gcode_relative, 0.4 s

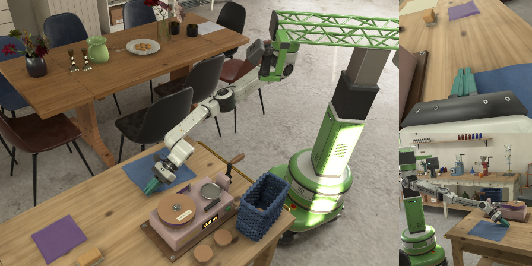R 912 627 881, 60 55 -58, 67 -74 0, 4. Camera 712 1565 1966, 0 -78 -63, -100 -5 5

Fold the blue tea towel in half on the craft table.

G91 G1 X-8.1 Y-8.2 Z48.0 A-3.0 B0.6 C6.7 S4.2
